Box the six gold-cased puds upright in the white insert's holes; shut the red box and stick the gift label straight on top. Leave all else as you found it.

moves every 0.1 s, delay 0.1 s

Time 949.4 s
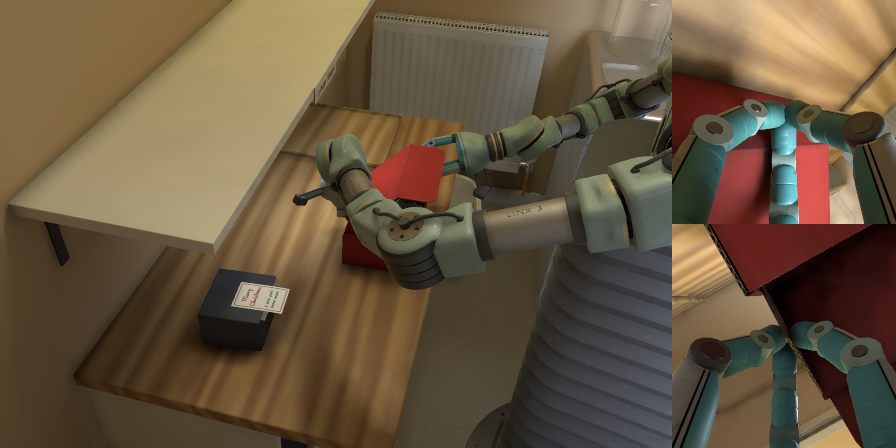C539 R546688535404529498475417450005t500492646i511508648m492505646e662672572 L506699518503581558420467550000t500508646i506496646m492496646e531643418

R530495491t500491500i506502499m493504500e521496504
R538486487497498501500t500484500i512506498m486508500
R540477485494496502500t500478500i517509498m481511500 L502499498m504500499
R532462484489493504500t500481500i516508499m484509500
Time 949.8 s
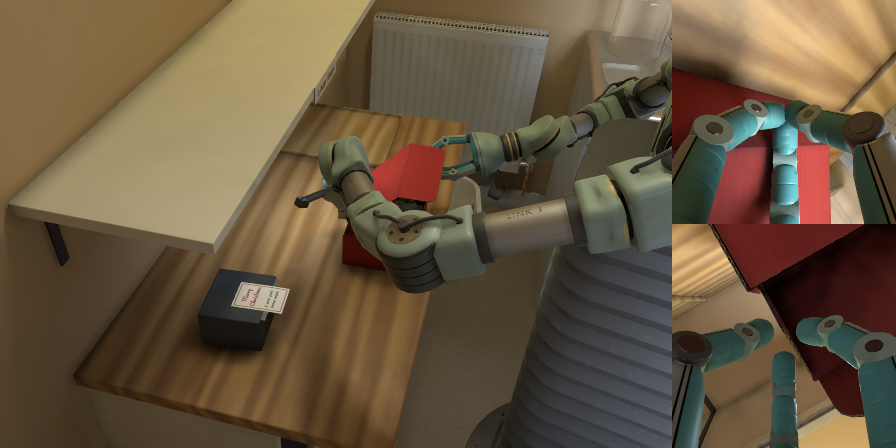C539 R556685532404529496477416451032t500476647i521513647m479512646e670670574 L507699517502581558419467548000t500509646i506496646m492496646e531643417

R523452482484490505500
R513444480481488506500
R508442477480487506500
R503443472480487506500
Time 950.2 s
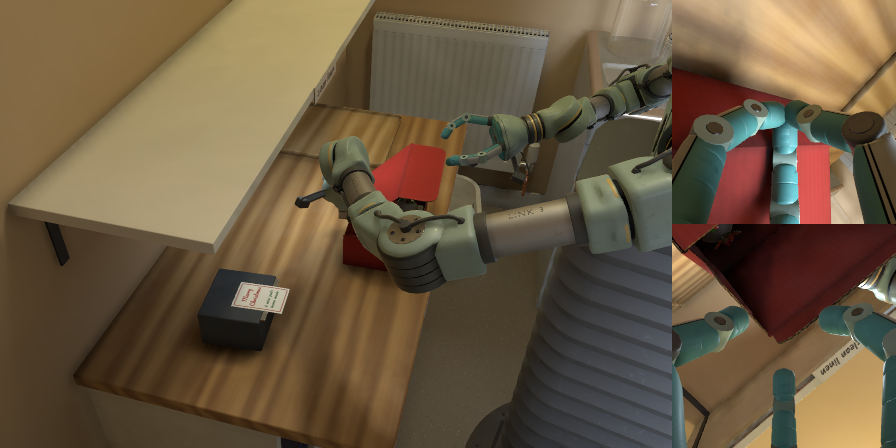C539 R562669526404521480486407466055t500464647i531518646m470518646e674663579 L507699517502581558419467548000t500509646i506496646m492496646e531643417

R500445469481487506500
R493448467481487506500
R486452467481488505500
R472463472483490505500
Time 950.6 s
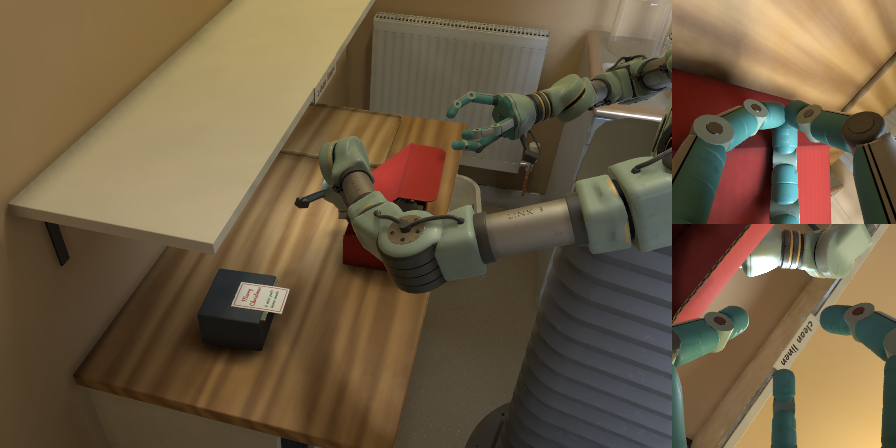C539 R560652515407509464496401486055t500464647i531518646m470518646e667661581 L507699517502581558419467548000t500509646i506496646m493496646e531643417

R461477478486492504500
R458490486491494503500
R464497491495496502500
R478499495497498501500
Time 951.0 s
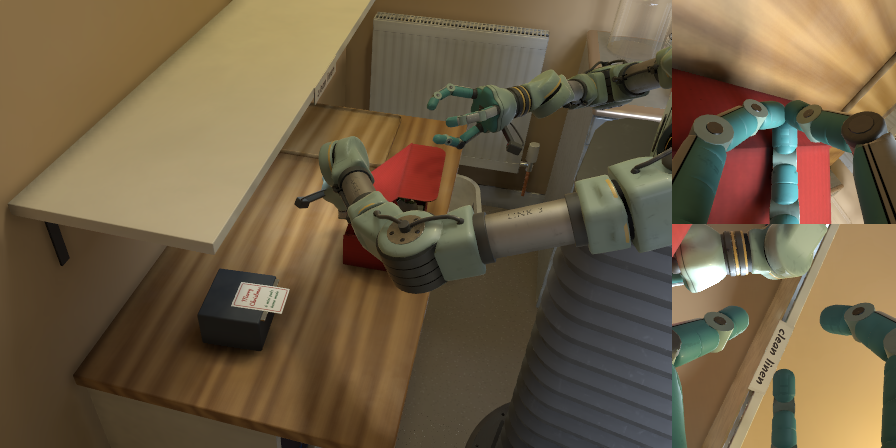C539 R548646509410501456500400499055t500464647i531518646m470518646e654664578 L507699517502581558419467549000t500509646i506496646m493496646e531643417

hold
R498499499
hold
hold
